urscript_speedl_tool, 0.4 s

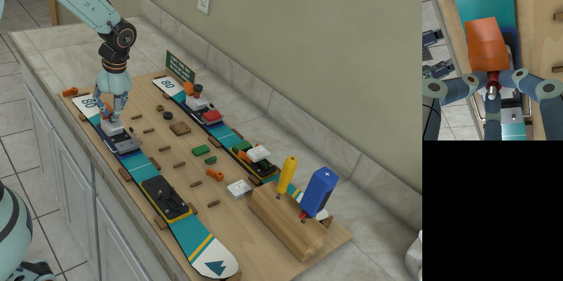R -197 657 905, -7 100 0, 99 7 -7, 14, tips 0 -15 146, 14 8 147, -13 8 146. Base. Camera 750, 8 62 78, 99 -13 0

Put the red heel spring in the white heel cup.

speedl(in_tool([0.000, 0.000, 0.000, 0.00, 0.00, 0.00]), a=5)
rq_move(222)
set_thumb([0.000, -0.003, 0.000])
set_index([0.008, 0.003, 0.001])
set_middle([-0.008, 0.003, 0.000])
set_base([0.000, 0.000, 0.000])
